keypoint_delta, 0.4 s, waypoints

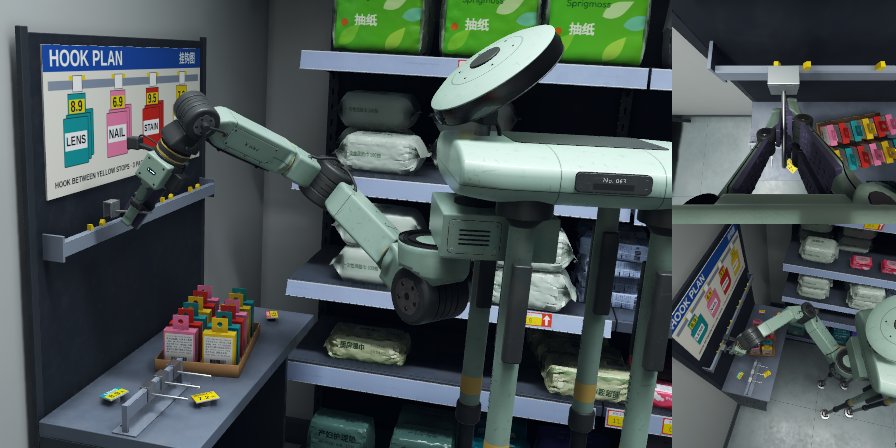R -379 337 1410, -54 83 14, 25 0 97, 3. Base. Camera 720, 1 23 97, 100 -5 0

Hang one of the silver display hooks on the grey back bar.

R464509521501499505499499497 B500500500
